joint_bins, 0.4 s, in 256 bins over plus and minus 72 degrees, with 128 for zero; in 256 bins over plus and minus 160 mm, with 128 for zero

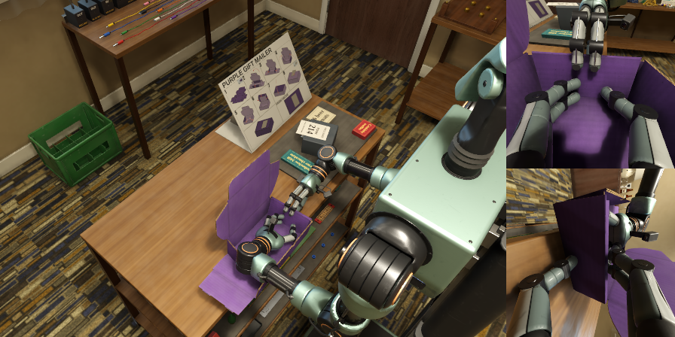R joints 6 4 69 76 -89 -105, 424 -51 868, -4 95 -31, 0 31 95, 31, tips 0 -28 145, 12 19 147, -12 21 147. L joints -2 -6 81 61 -79 -8, 413 -13 853, 10 -90 -42, -99 -10 -1, 29, tips 0 24 146, 12 -22 147, -12 -23 147. Torso joints 814. Base. Camera 21 609 2010, 42 -49 -77, -76 -65 0

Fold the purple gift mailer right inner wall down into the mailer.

129 128 126 129 128 126 24 128 131 126 128 125 127 128 125 126 128 129 127 129 128 128 67 128 128 128 128 128 128 128 128 128 128 128 128 128
